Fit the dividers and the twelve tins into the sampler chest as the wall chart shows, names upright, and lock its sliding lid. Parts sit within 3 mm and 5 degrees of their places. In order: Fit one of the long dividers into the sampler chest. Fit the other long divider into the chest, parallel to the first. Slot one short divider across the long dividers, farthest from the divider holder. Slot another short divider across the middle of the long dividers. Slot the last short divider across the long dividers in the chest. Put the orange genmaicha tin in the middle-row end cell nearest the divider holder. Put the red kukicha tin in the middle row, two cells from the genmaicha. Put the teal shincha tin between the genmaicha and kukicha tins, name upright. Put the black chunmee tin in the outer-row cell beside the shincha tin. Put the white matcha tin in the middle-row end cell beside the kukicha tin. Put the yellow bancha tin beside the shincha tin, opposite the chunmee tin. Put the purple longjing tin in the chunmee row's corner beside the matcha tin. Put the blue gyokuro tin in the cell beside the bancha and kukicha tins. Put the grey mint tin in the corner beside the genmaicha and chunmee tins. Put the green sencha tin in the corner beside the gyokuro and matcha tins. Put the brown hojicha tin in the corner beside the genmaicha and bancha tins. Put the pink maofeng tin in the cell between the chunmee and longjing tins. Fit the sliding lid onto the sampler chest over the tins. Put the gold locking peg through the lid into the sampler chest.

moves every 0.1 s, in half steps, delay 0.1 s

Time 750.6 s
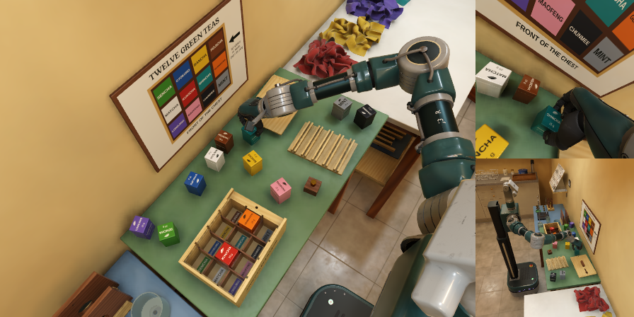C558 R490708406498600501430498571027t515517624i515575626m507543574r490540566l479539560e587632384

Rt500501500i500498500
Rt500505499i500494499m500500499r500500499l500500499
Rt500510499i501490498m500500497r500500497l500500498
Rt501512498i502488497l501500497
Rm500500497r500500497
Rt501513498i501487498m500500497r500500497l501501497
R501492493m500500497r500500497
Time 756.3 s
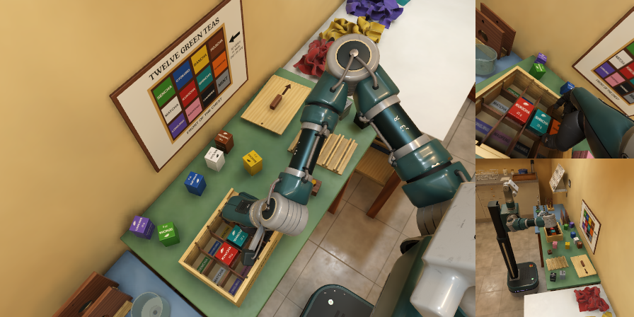C558 R482695320497600501416497555036t515512625i515582626m507543574r490540566l479539559e543616372

R572500599500512500500e636510549
R584500610500514500500e664518544
R592500614501514499500e679534531
R594498614501514499500e693560514
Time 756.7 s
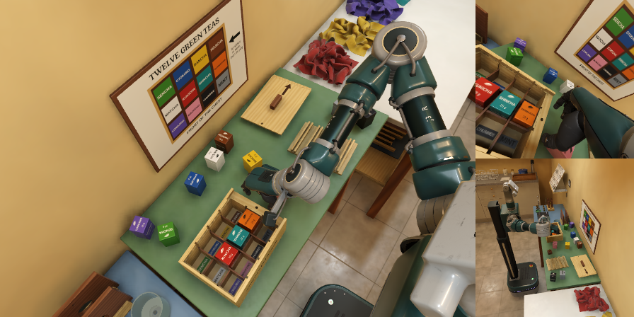C558 R497695341497600501421497561036t515512625i515582626m507543574r490540566l478539559e568619381

R597500613501514499500
R601502612500514500500
R605500610501514499500
R608498607501516499500
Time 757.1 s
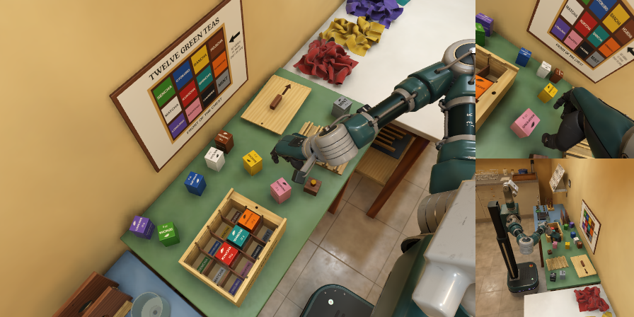C558 R517695363497600501427498568036t515512625i515582626m507543574r490540566l478539559e607632380

R612498603501516499500
R615500600501514499500
R620500597501514499500
R622500595501514499500
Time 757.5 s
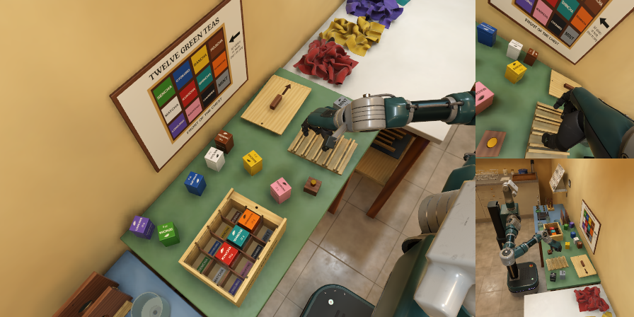C558 R539695384498600501434498575036t515512625i515582626m507543574r490540566l478539559e637649363

R626498593501514499500e562542413
R627498592501514499500e547536424
R622498585503514500500e536526436
R612500576501512499500e526514453
